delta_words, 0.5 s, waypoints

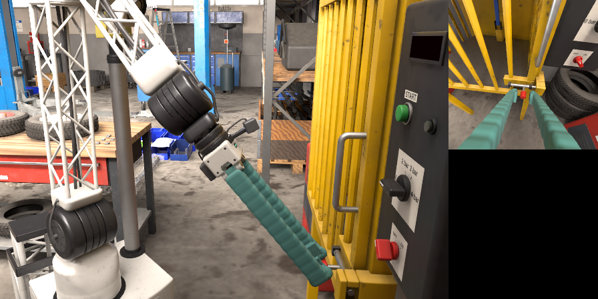R 180 433 653, 64 77 -7, -11 -1 -99, 45. Camera 1304, 0 29 96, 100 0 0

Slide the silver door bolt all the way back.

R right 6 down 3 tipaway 0 close 33
